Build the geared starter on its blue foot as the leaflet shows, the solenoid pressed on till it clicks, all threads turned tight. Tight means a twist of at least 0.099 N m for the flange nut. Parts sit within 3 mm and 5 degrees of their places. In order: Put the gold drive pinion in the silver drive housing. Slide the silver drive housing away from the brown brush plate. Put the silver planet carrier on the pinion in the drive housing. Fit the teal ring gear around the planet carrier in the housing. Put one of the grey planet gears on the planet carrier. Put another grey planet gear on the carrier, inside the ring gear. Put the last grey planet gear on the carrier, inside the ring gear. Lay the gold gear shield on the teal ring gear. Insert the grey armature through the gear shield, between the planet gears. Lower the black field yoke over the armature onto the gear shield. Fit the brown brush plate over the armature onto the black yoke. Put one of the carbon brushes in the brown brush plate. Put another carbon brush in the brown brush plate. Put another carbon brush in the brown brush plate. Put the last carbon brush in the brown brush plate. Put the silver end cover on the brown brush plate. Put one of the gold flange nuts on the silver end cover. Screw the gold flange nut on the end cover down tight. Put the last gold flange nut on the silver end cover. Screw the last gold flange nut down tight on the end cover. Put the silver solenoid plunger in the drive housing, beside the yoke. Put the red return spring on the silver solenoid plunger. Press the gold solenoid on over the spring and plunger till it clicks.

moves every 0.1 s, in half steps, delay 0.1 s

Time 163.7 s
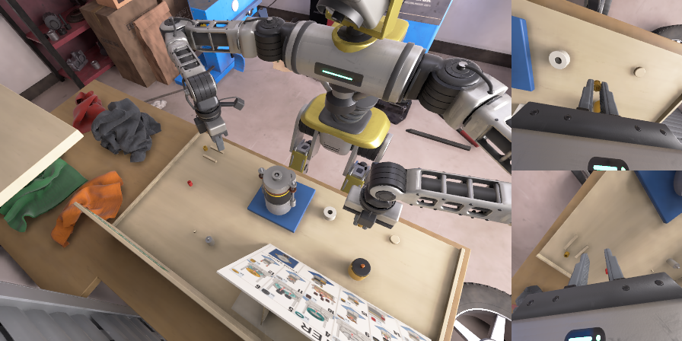C557 R446656379497600498545499410029e427601452 L542662313500600500584500446012e608602289

R440556558504502497500 L430428532500528500500e412464481
R444550556 L429432533500526500500e407460489
R449542550501502498500 L426434534500526500500
R462530538501502498500 L424436533500528500500
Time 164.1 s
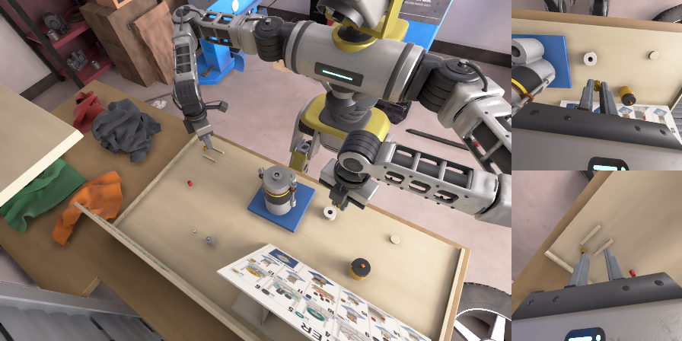C557 R435667390499600500544500410029e432601462 L529649320500600500573500431012e593595287

R476518526 L422440532502528501500
R489508512 L423448530502526501500
L428458526500522500500
L444472519500516500500
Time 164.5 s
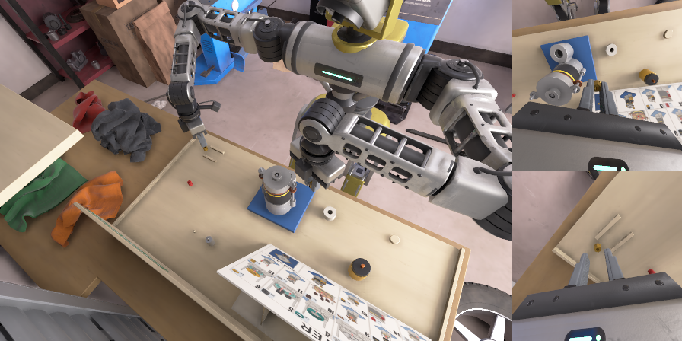C557 R429672397500600500543500410029e435600467 L510634328500600500555500416012e569587290

L464484512500512500500
L482492504
hold
R500500500 L500500500
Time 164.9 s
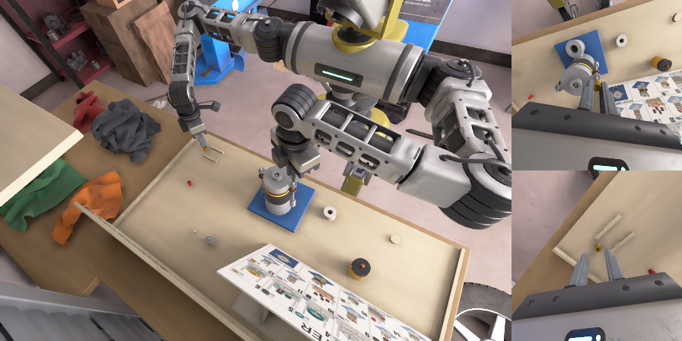C557 R429672396500600500543500410029e435600466 L503631330501600500549500413012e563586292

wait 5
L501500498
hold
hold
hold
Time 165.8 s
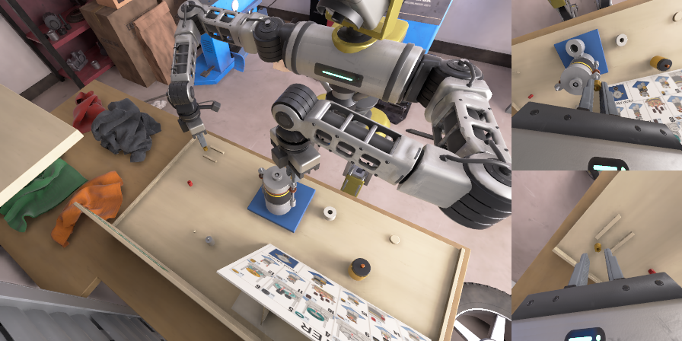C557 R429672396500600500543500410029e435600467 L503631330501600500549500413012e564586292

L500516500
L500532500
L502532501
L500524500
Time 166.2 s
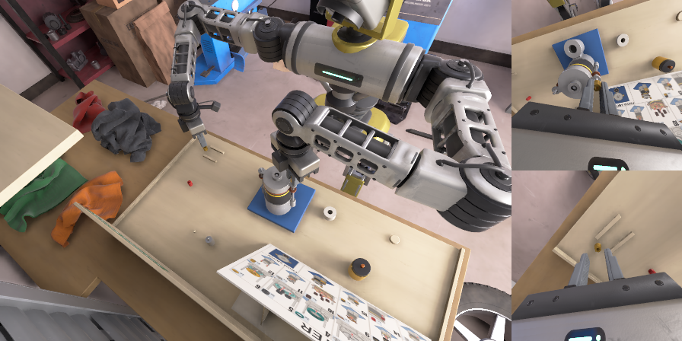C557 R429672396500600500543500410029e435600467 L503636330501600500549500413012e564589291

L500512500
hold
hold
L502504501
L500510500500506500500
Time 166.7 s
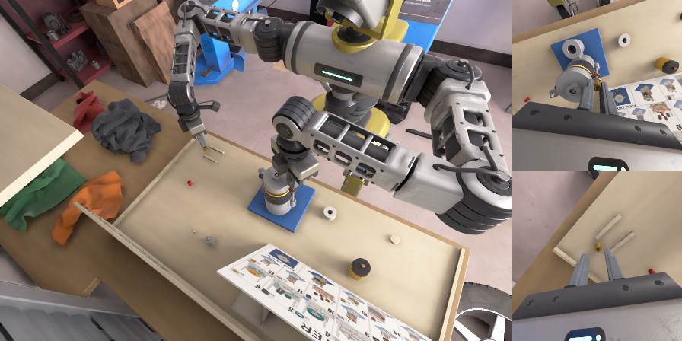C557 R429672396500600500543500410029e435600467 L503637330500600500549500413012e564590291

L502508501500532500500
L502508501500562500500
L502508501500576500500e501506498
L503508499500578500500
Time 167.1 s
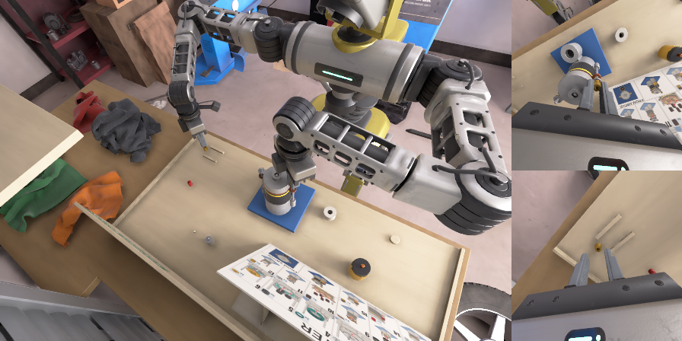C557 R429672397500600500543500410029e435600467 L503638330500600500527500404012e564591291

L503508499500580500500
L503508499501574498500
L503508499501546498500
hold
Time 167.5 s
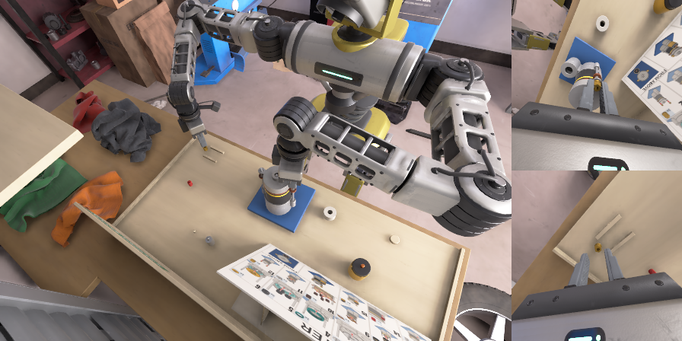C557 R429672397500600500543500410029e435600466 L503638330500600500467500406012e564592291

hold
hold
L503508499501502498510
hold
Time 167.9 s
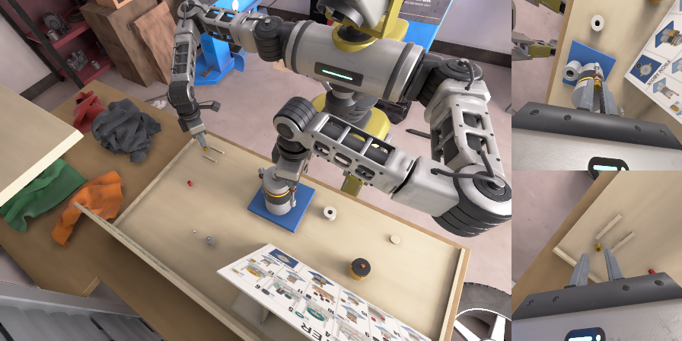C557 R429672397500600500543500410029e435600466 L503638330500600500464500407014e564592291

hold
hold
L497498501500476500500
L498498499500432500500
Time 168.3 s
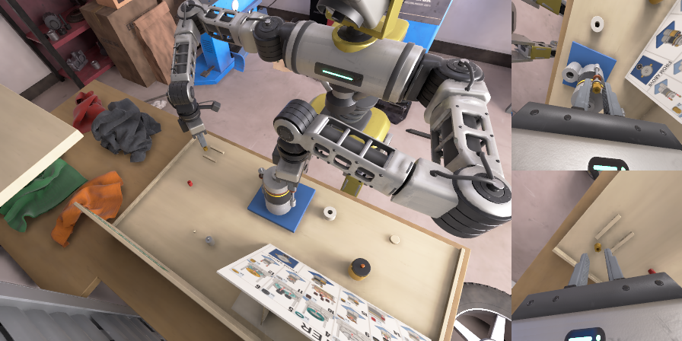C557 R429671396500600500543500410029e435600466 L503639330500600501470501405022e564593291

L500498500500404500500
L500500500500394500500
L500500500498392499500e502484501
L500500500498394499500
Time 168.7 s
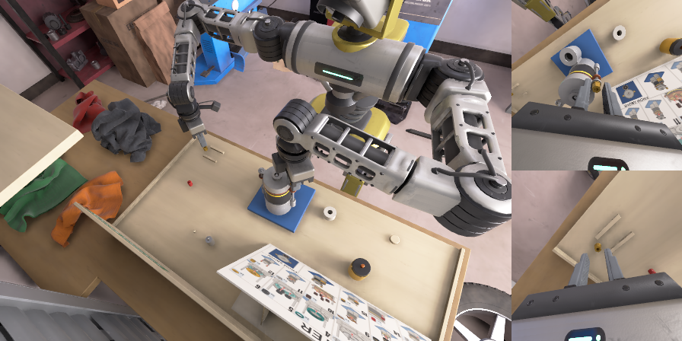C557 R429671396500600500543500410029e435600466 L503639330500600500545500410022e564590291

L499498502500394500500
L500500500501394503500
L501500498499394502500e506482501
L500500500500392500500
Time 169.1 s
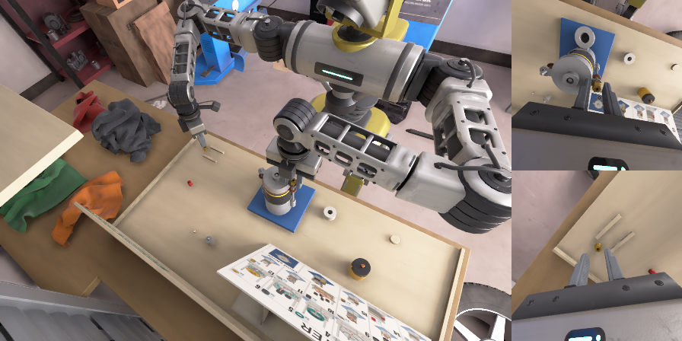C557 R429672396500600500543500410029e435600466 L503639329500600500595500469022e564587291

L499498502500392500500
L500498500500394500500
L500500500500394500500
L500500500500394500500
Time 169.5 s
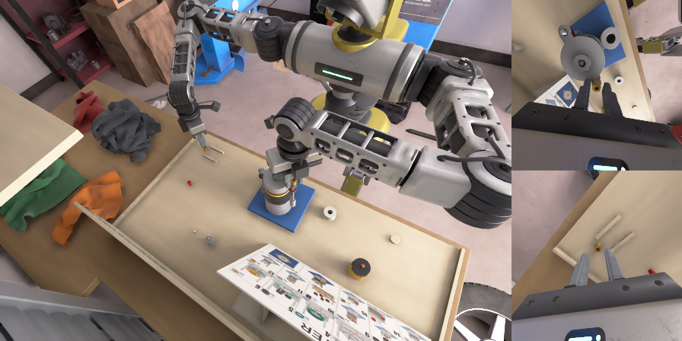C557 R429672396500600500543500410029e435600466 L503638330500600500588500548022e565584292

L500500500500394500500e505478503
L500500500500392500500
L500498500499392502500
L500500500500394500500
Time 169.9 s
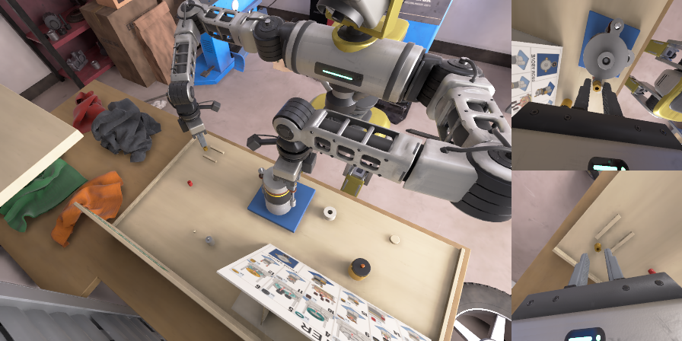C557 R429672396500600500543500410029e435600466 L503638330500600500526500597022e565580293

L500500500500394500500
L500500500500394500500
L500498500500394500500e503476506
L500500500500394500500
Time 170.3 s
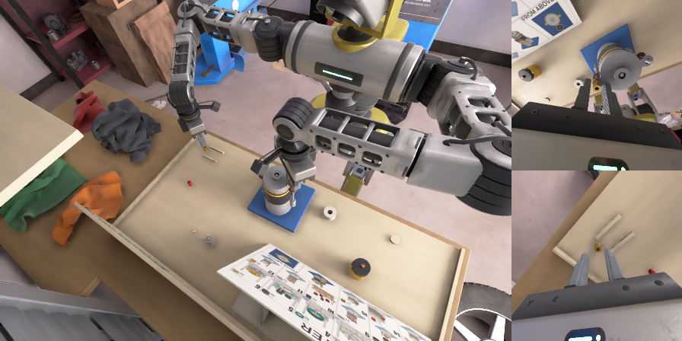C557 R429672396500600500543500410029e435600466 L503638330500600500458500591022e565578293

L500500500499394502500
L502500501500392500500
L500498500500392500500
L500498500500394500500
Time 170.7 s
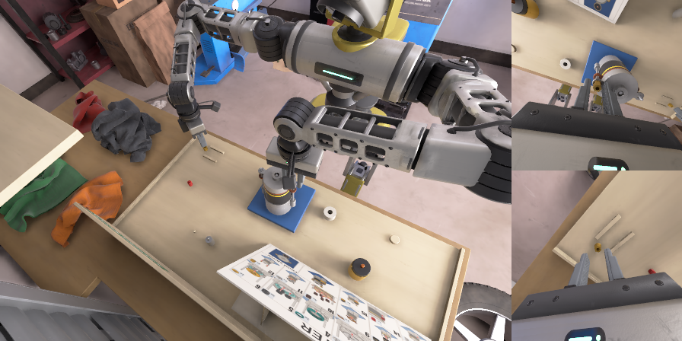C557 R429672396500600500543500410029e435600466 L503638330500600500403500522022e566572295

L500500500500418500500e500476512
L500500500500460500500
hold
hold
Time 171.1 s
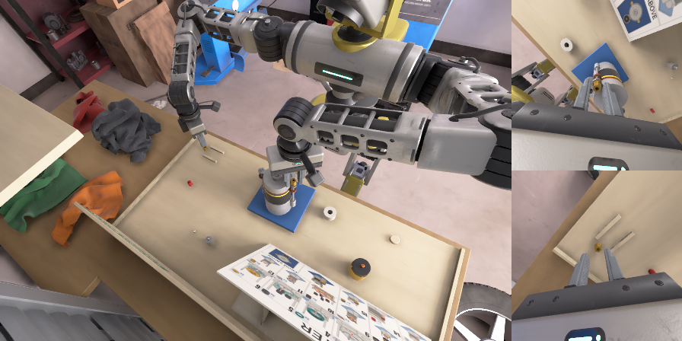C557 R429672396500600500543500410029e435600466 L503638330500600500401500485022e566569297

L500500500500500500478
hold
hold
hold
L502500501500508500500
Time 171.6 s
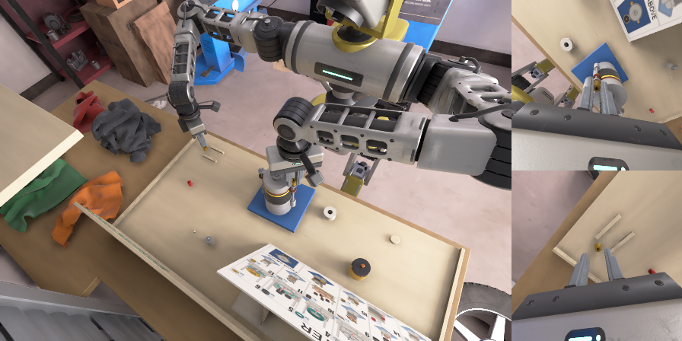C557 R429672396500600500543500410029e435600466 L503638330500600500401500484012e566569297

L502500501500546500500
L502500501500586500500
L502500501500604500500
L502500501500608500500
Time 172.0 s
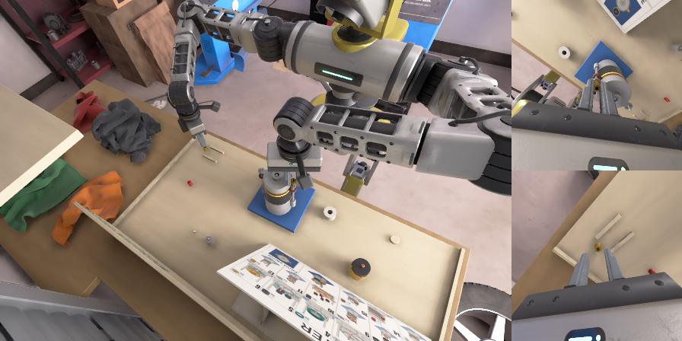C557 R429672396500600500543500410029e435600466 L503638330500600500404500527012e566572295

L502500501500608500500
L502500501500608500500
L502500501500608500500
L503500499500608500500e497516496
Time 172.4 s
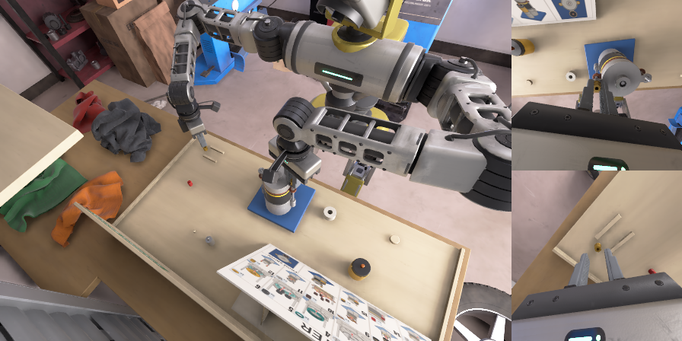C557 R429672396500600500543500410029e435600466 L503638330500600500444500583012e566576294

L503500499500608500500
L503500499500608500500
L503500499500608500500
L503500499500608500500
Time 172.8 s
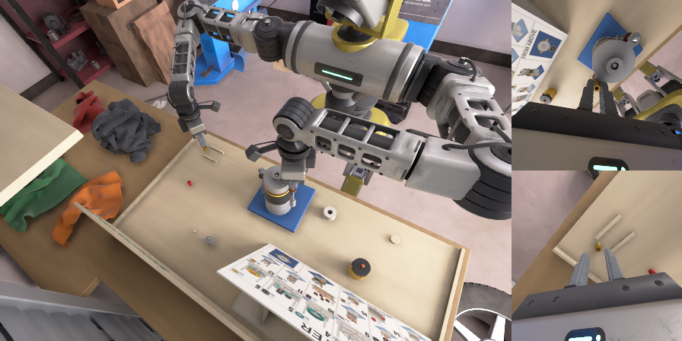C557 R429672396500600500543500410029e435600466 L503638330500600500521500598012e565580293

L503500499500608500500
L503500499500608500500e502510497
L501500498500608500500
L501500498500610500500
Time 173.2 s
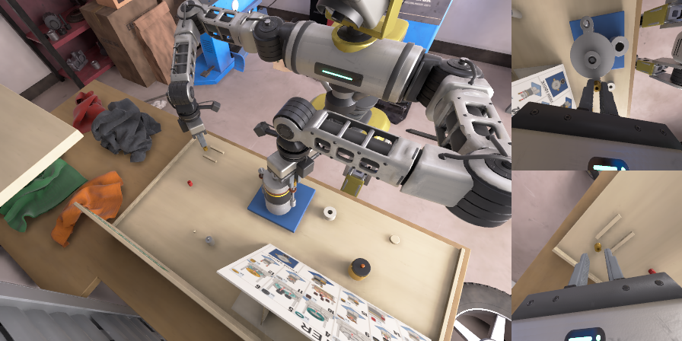C557 R429672396500600500543500410029e435600466 L503638330500600500590500544012e565584292

L501500498500608500500
L501500498500606500500
L501500498500608500500
L501500498500608500500
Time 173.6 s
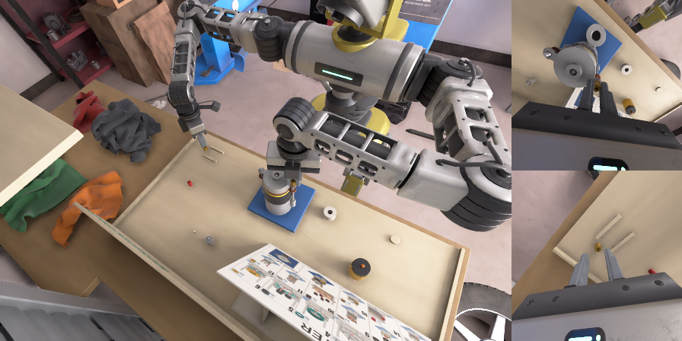C557 R429672397500600500543500410029e435600466 L503638330500600500597500474012e564588291

L501500498500606500500e497504501
L501500498500606500500
L501500498500608500500
L500500500500608500500
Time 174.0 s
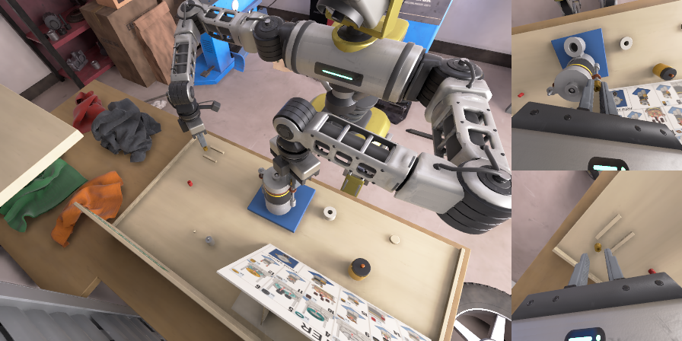C557 R429672397500600500543500410029e435600466 L503638330500600500539500408012e564590291

L500500500500606500500
L500500500500598500500
L500500500500562500500
L500500500500524500500
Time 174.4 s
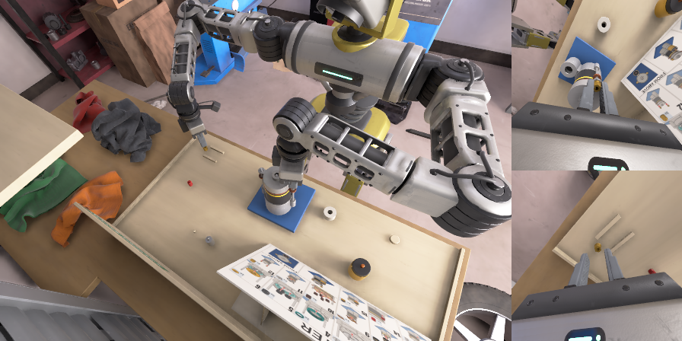C557 R429672396500600500543500410029e435600466 L503638330500600500472500404012e563593291

hold
hold
L500500500500498500510
hold
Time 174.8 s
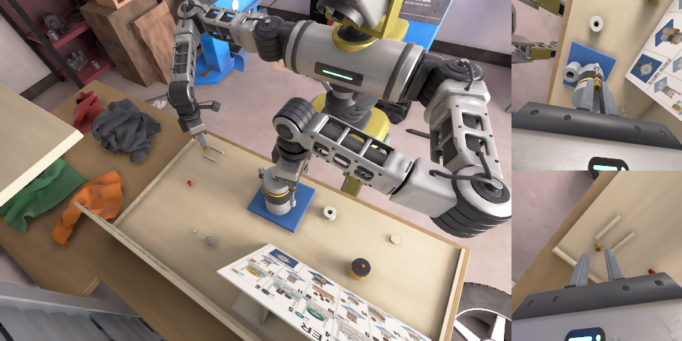C557 R429672396500600500543500410029e435600466 L503638330500600500462500407012e563593291

hold
hold
L500500500500494500500
L500500500500456500500
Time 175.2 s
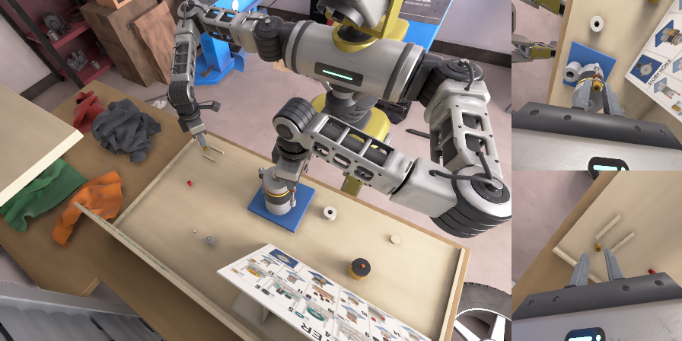C557 R429672396500600500543500410029e435600466 L503638330500600500463500407022e563593291

L500500500500416500500
L500500500500396500500e504484500
L500500500500394500500
L500500500500394500500
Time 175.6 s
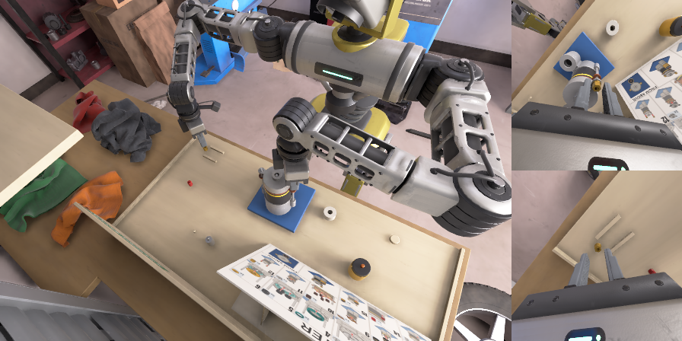C557 R429672396500600500543500410029e435600466 L503638330500600500524500403022e564590291

L500500500500392500500
L500500500500392500500
L500500500500394500500
L500500500500394500500
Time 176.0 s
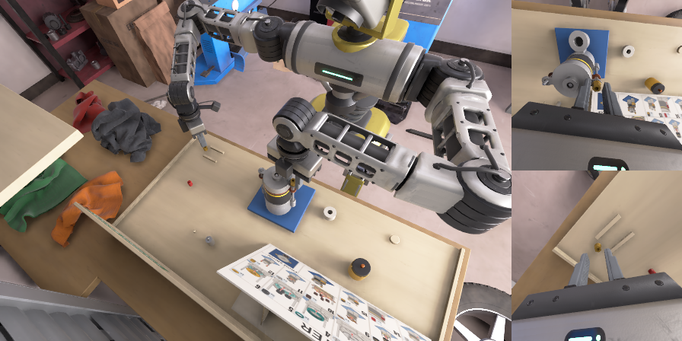C557 R429672396500600500543500410029e435600466 L503638330500600500581500442022e564589291

L500500500500394500500e503482502
L500500500500394500500
L500500500499392502500
L501500498499392502500
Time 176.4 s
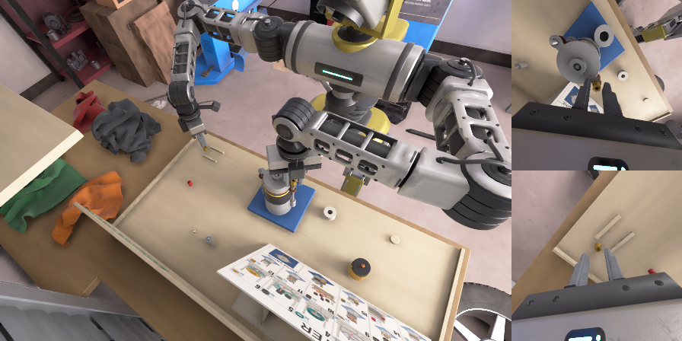C557 R429672396500600500543500410029e435600466 L503638330500600500596500528022e564585292

L500500500500394500500
L500500500500394500500e503480504
L500500500500394500500
L500498500500394500500
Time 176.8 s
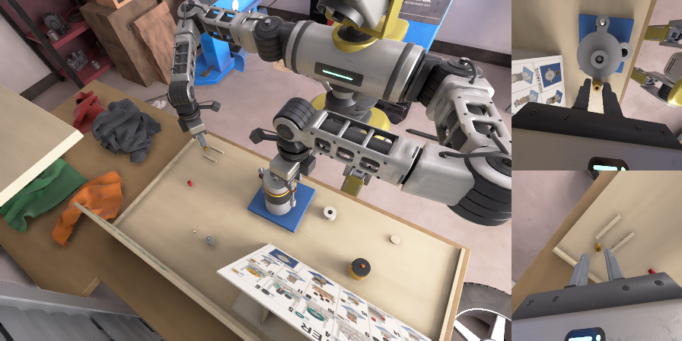C557 R429672396500600500543500410029e435600466 L503638330500600500546500589022e565581292

L500500500500392500500
L500500500500392500500
L502500501500394500500e503476506
L500500500500394500500
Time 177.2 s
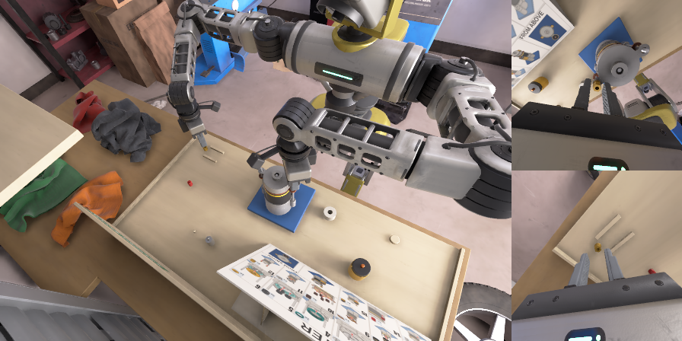C557 R429672396500600500543500410029e435600466 L503638330500600500468500595022e565577293

L500500500500394500500
L500500500500394500500
L500500500500394500500
L500500500500394500500
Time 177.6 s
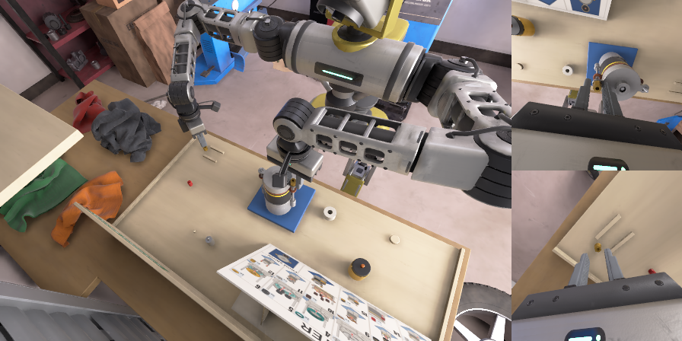C557 R429672396500600500543500410029e435600466 L503638330500600500414500552022e566574294

L500500500500400500500
L499500502500438500500e500480509
L500500500498478499500
hold
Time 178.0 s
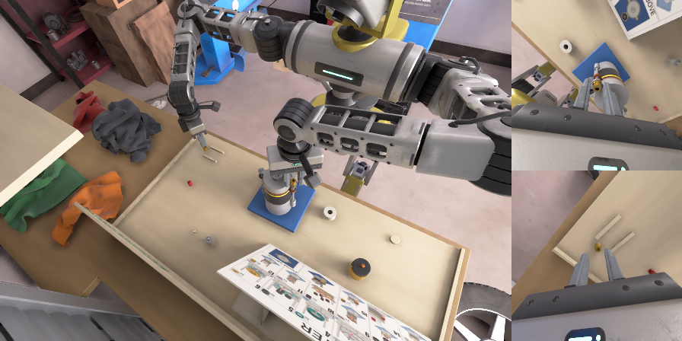C557 R429672396500600500543500410029e435600466 L503638330500600500401500487022e566569296

L500500500500500500500
L500500500500500500478
hold
hold
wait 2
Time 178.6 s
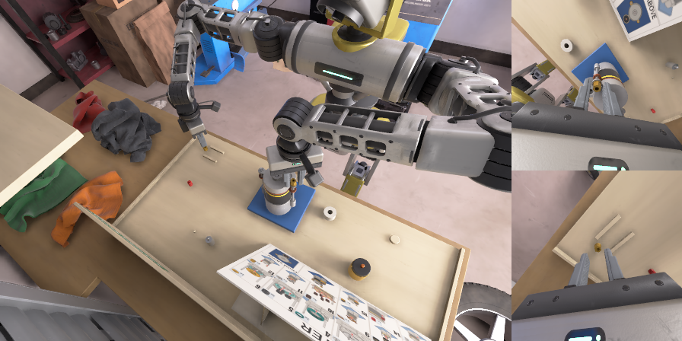C557 R429672396500600500543500410029e435600466 L503638330500600500401500486022e566569297

hold
L502500501500508500500
L502500501500546500500
L502500501500584500500
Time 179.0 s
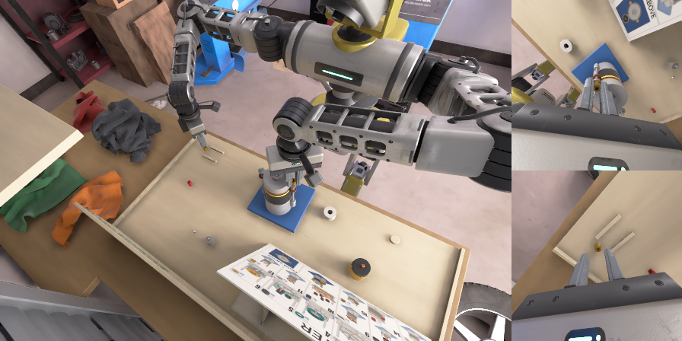C557 R429672396500600500543500410029e435600466 L503638330500600500401500488012e566569296

L502500501500604500500
L502500501501608498500
L502500501501608498500
L502500501501608498500
